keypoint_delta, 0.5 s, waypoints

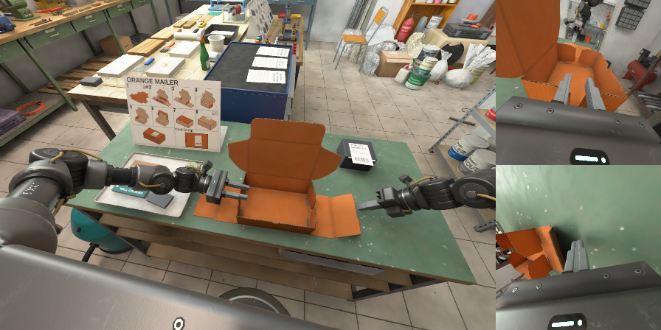R 402 603 314, -54 81 23, 81 58 -13, 0. L -10 554 345, 98 12 -17, -17 1 -99, 27. Base. Head 12 50. Camera 634, 0 76 64, 100 0 0

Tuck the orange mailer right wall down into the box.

R497509503500501501500501501 L499511502499503496500505505 B500500500
